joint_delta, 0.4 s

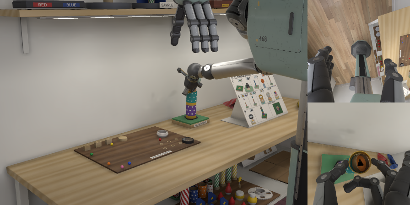R joints -50 19 61 93 7 -57 107, -59 -865 203, -31 -78 -55, -71 -19 67, 53, tips 0 -33 145, 23 104 128, 0 38 147, -23 -22 98. L joints 145 20 -120 104 -71 47 -102, 476 99 552, 0 0 -100, 0 -100 0, 126, tips 0 76 145, 23 -74 147, 0 -74 147, -23 -74 147. Torso joints 879. Base. Camera 894 872 634, -38 -89 -25, -92 39 0

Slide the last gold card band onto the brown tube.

R533482556509434496506496t500501500m500497500r500500500 B500500500
